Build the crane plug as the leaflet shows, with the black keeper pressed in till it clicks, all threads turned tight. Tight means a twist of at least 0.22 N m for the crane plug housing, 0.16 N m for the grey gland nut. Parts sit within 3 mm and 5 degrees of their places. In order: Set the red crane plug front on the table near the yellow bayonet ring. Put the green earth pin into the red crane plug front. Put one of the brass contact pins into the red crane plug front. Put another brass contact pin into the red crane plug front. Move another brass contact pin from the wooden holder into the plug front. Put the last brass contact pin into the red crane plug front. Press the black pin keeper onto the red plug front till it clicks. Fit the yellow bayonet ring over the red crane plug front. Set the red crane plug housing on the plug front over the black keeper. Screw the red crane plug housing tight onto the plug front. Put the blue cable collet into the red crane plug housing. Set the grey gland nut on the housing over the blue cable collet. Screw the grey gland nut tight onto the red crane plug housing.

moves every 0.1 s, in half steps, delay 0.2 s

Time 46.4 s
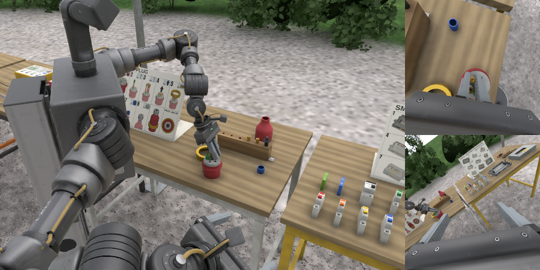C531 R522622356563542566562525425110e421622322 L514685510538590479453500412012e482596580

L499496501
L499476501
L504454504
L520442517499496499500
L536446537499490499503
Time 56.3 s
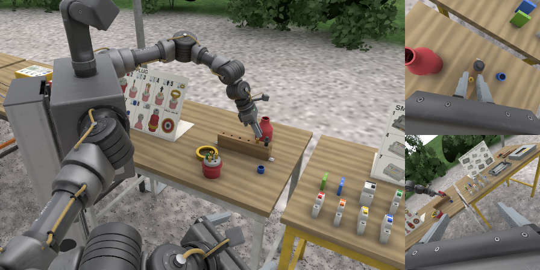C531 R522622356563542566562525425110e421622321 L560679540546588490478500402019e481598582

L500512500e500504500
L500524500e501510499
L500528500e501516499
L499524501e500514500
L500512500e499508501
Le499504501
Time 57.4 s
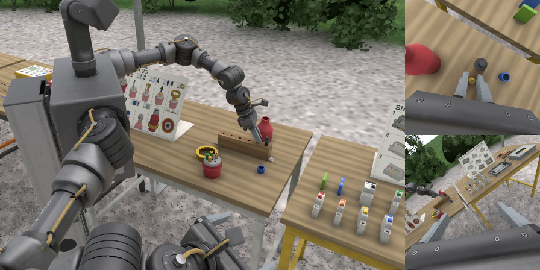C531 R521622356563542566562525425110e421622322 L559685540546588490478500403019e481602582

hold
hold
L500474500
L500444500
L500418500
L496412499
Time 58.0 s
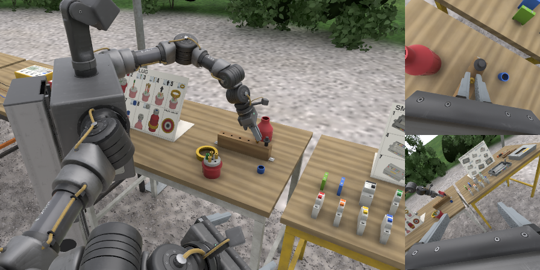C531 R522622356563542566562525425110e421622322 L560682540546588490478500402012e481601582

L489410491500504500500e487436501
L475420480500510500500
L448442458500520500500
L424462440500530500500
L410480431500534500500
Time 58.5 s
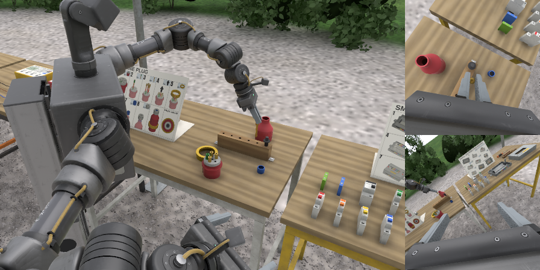C531 R522622356563542566562525425110e421622321 L556660537546588487473500404012e478586583

L407486428499536501500
L407492426499536501500e490484507
L407498426500536500500e496484499
L407502426500536500500
L410504428500536503500
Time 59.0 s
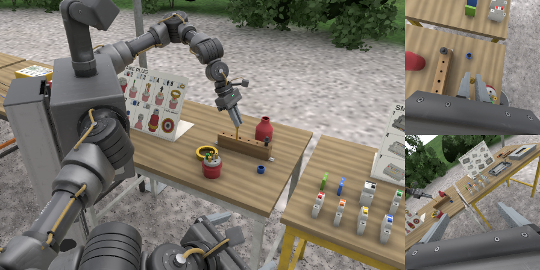C531 R522622356563542566562525425110e421622321 L532655519540588474445500417012e473580587

L427508443500530503500
L448510458499520501500
L472512477499510501500
L490512493
hold
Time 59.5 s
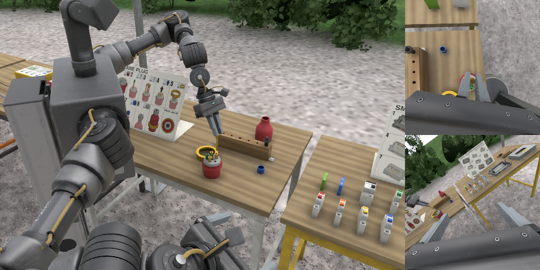C531 R521622356563542566562525425110e421622322 L513657504532588465426500433012e475579585

L500504500
hold
hold
hold
L500514503
L500530503
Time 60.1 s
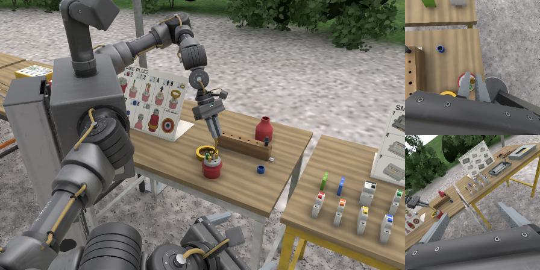C531 R522622356563542566562525425110e421622322 L513658503531588465425500433012e475580585

L499544501
L500546500
L500540500e507524499
L500532500
L500538500500500497500
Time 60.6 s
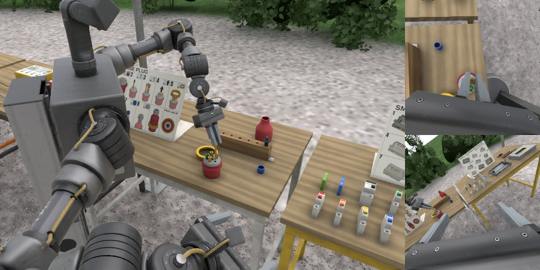C531 R522622356563542566562525425110e421622322 L513668504531588465425500433012e477587585

L499552501
L499560501
L500556500
L500536500
hold
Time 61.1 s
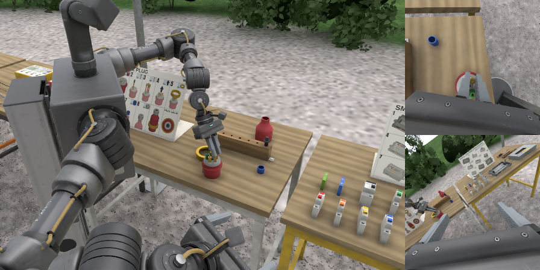C531 R522622356563542566562525425110e421622321 L513680504532588465425501433012e479596585

hold
hold
L500500500500500500507
hold
hold
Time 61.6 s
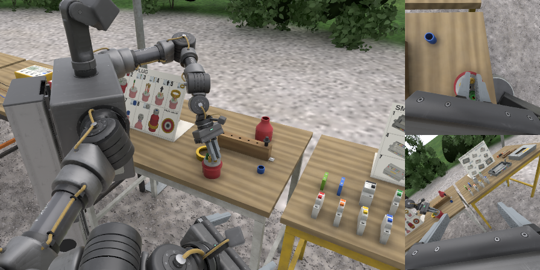C531 R521622356563542566562525425110e421622321 L513683504532588465425501433012e479600585

hold
L501496501
L504474504
L515452510500496500500
L545448526500486500500
L576458543500476500507e491466506
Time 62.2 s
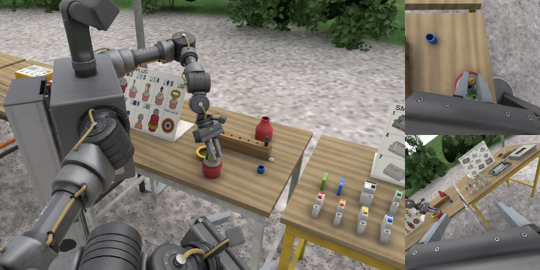C531 R522622356563542566562525425110e421622321 L514681504532588465425501433019e479598585

L593470555499472499500e494478503
L600480559499470499500e499488499
L600484559499468499500
L600486559499468499500
L601490560500468497500
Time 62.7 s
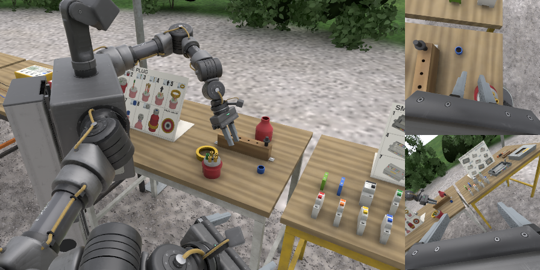C531 R522622356563542566562525425110e421622322 L533671515539588472440500420026e477591586

L600494559500468497500
L597500556500470497500
L586506550500472497500
L556518535500480497500
L528528517
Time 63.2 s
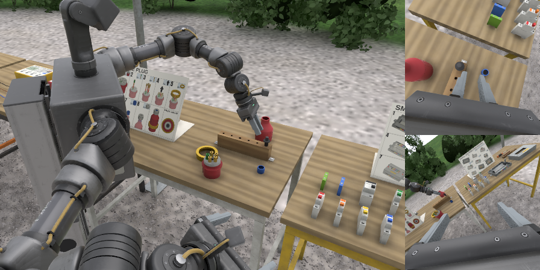C531 R521622356563542566562525425110e421622321 L559669531546587483466500406026e481593580

L510526507
L501516501500498500500
L500506497
L500502497
hold
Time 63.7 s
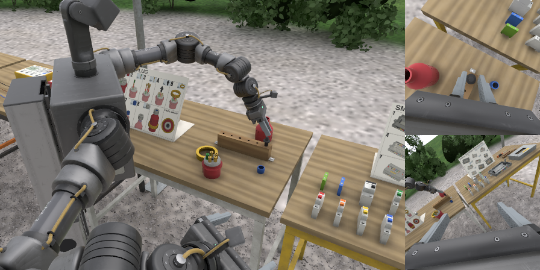C531 R521622356563542566562525425110e421622321 L568674536548587487475500403026e484597576

hold
L499514501
L501528501
L500534500
L500528500
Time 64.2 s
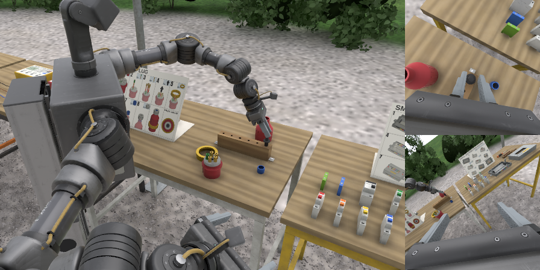C531 R521622356563542566562525425110e421622322 L568676535548587487475500403026e484598576

L500518500
hold
L499500501
L499498501500500500474
L500500500
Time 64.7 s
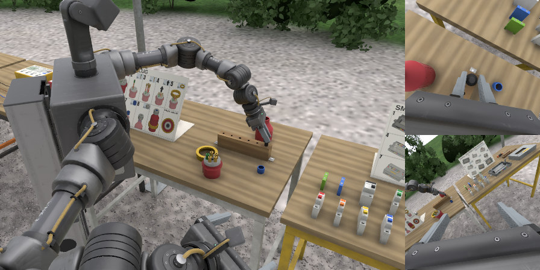C531 R522622356563542566562525425110e421622322 L568681535548587487475500403026e484602576

hold
hold
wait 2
L497474500
L492448497500502500500
L463440483500506500500e484450521
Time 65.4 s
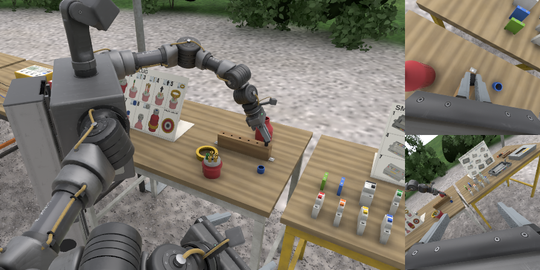C531 R521622356563542566562525425110e421622322 L568681535548587487475500403012e484602576

L431450467500508500500
L411462458500510500500
L401474454500512500500
L397482452499512501500
L397484452499512501500
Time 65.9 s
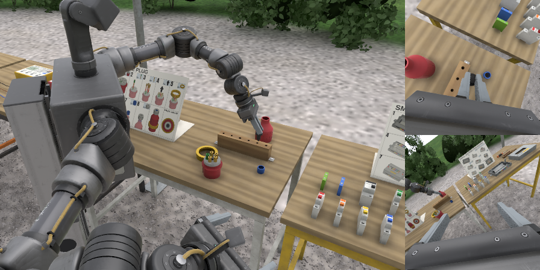C531 R521622356563541566562525425110e421622321 L555669529548586485470500405012e480592582

L396486451500514503500e490474507
L397490449501514501500e494472500
L394492449500512500500e499474493
L400498452499512501500
L421500462500510503500
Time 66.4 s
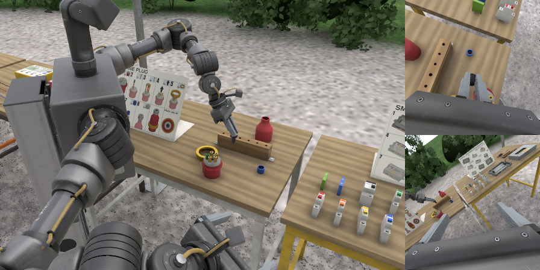C531 R522622356563542566562525425110e421621322 L528664517546586480459500409012e476586586

L444506474501506501500
L470508484500504500500
L490510496
L499508499
L500506500
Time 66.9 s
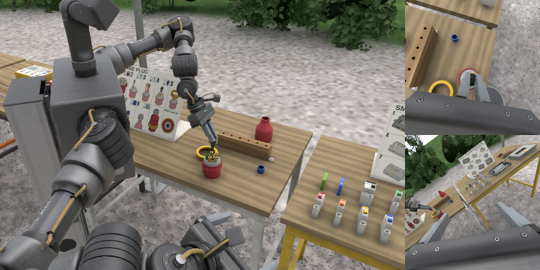C531 R521622356563542566562525425110e421622322 L510665508544586477453500412012e478583582

L500502500
hold
hold
L501514501
L501530501501500501500
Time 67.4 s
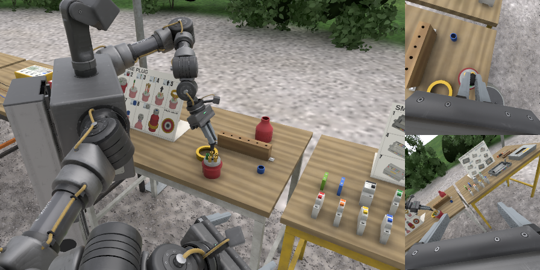C531 R522622356563542566562525425110e421622322 L510666508544586476452500412012e478584582

L500544500
L500548500
L500544500
L500534500
L499518501
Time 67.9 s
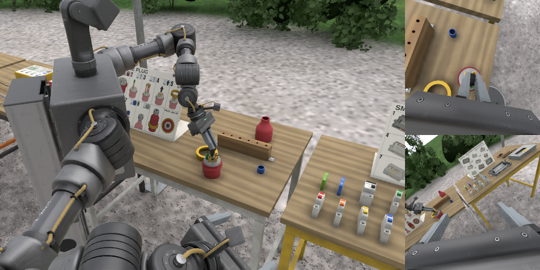C531 R522622356563542566562525425110e421622322 L510674508543587477452500412012e480592582

L499506501
hold
hold
L501514499
L501526499
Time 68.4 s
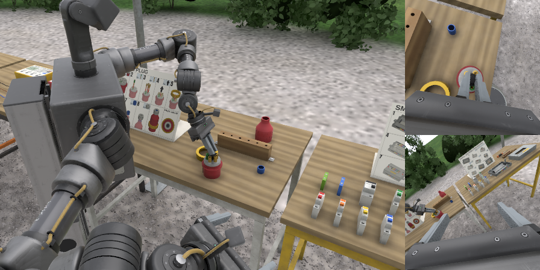C531 R521622356563542566562525425110e421622322 L510679508544587477452500412012e481596582

L503538500e506530497
L504546499e504532496
L504548499
L508504500500500500500
hold
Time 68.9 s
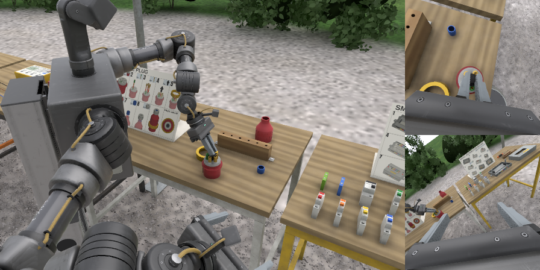C531 R520622356563541566562524425110e421621322 L510679508546585476453501412012e480598582

hold
hold
hold
hold
R504502501 L500504503
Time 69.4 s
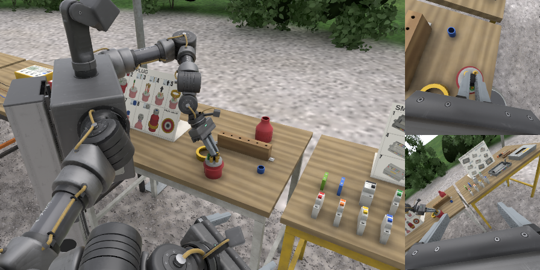C531 R521622356563542566562525425110e421622321 L511679508547585475453500412012e480598583

L500502503
L499496501
R497500500 L499492501
hold
hold
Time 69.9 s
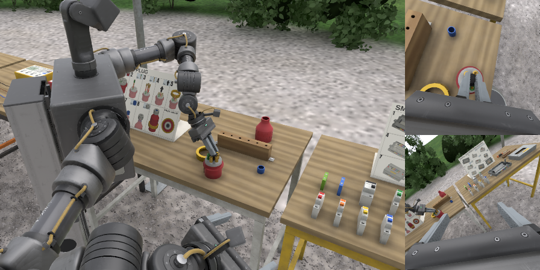C531 R522623356563542566562525425110e421622321 L511679508546585476453500412012e480598583

hold
L500500500
L500506500
hold
L499502501
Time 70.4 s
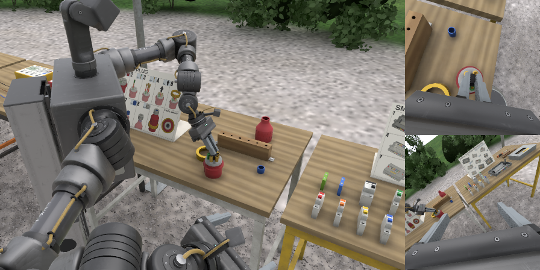C531 R522623356563542566562525425110e421622321 L512679508546585476453501412012e480597582

hold
hold
L499494501
L499486501
L501484499
hold
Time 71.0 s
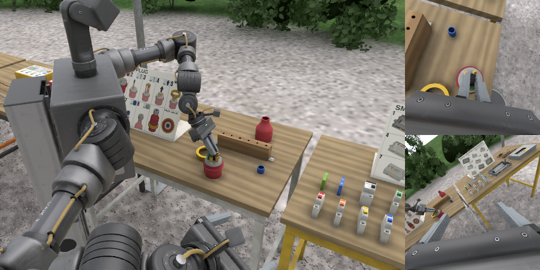C531 R522623356563542566562525425110e421622321 L511679508546585476453500412012e480597583

hold
L499496501
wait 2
L499506499
L499512499
L499510501
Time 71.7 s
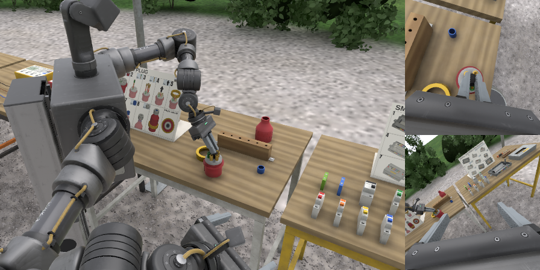C531 R522623356563542566562525425110e421622321 L512677508546585476453501412012e480596582

hold
L499498501
hold
hold
L500500500500500500511
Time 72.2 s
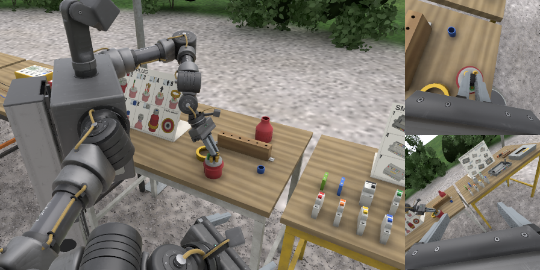C531 R521623356563542566562525425110e421622321 L511679508546585475453500412012e480598583

hold
hold
hold
L499496501
L499476507501498501500
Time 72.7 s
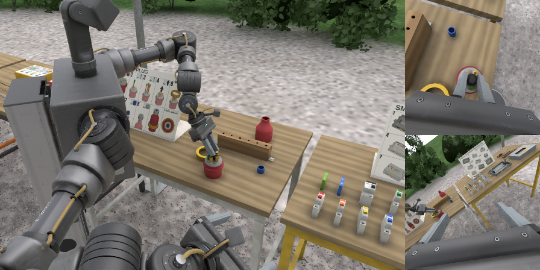C531 R521623356563542566562525425110e421622321 L511679508546585475453500412023e480598583

L497454517501496501540
L488452548501488504540
L482464579501480507540e460450545
L478498597503476509540
R500498503 L478532600503476509540
